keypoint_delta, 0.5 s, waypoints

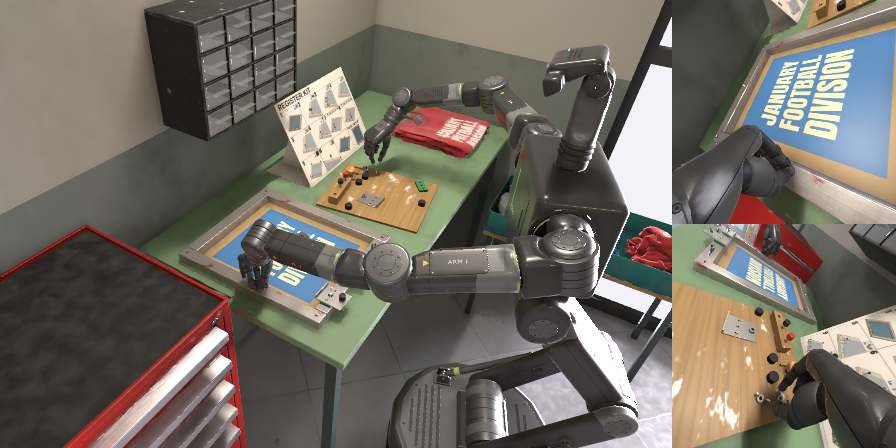R 185 905 1537, 0 100 0, -85 0 -53, 5, tips 15 32 125, 16 61 125, 6 44 74, -10 40 66, -22 39 60. L -142 936 935, 4 99 -16, 32 -16 -93, 0, tips 12 -45 122, 21 -44 123, 5 -49 124, -12 -51 122, -28 -88 110. Base. Camera 975, 3 61 79, 100 -5 0

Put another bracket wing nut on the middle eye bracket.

R499539500495500499504500502t500500500i500501500m500500500r500500500l500500499 L501519496506498493503500502t509462476i498517490m500511495r500500500l500501500 B500500500
